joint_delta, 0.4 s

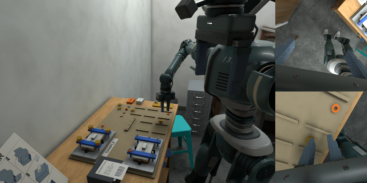R joints 82 102 -124 136 -121 60 -55, 201 -373 80, 0 2 -100, -99 -12 0, 27. L joints 151 60 -110 104 -52 115 -133, 331 301 525, 0 0 -100, 0 -100 0, 110. Torso joints 491. Base. Camera 549 628 649, -16 -91 -39, -98 18 -3

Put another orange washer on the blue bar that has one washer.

R480614486467507450478500 L500501500502499499500500 T501 B500500500
